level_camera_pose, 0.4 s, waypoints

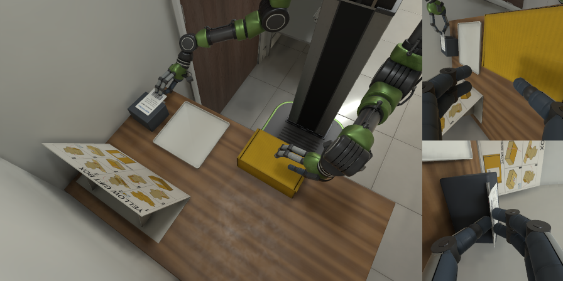R -293 900 710, -62 14 -77, -9 -99 -11, 0, tips 0 -9 146, 12 7 147, -12 7 147. L 163 804 341, -60 65 46, 54 76 -37, 54, tips 0 36 145, 12 -35 147, -12 -35 146. Base. Camera 979, -8 88 46, 100 9 0
R427725427438514423491401489000t500500500i500500500m500500500 L541701335440565546554576463054t500500500i500500500m500500500 B500500500

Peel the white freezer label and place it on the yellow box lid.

R427722428t500510495i500493496m500493496 L541701335440565546554576463055
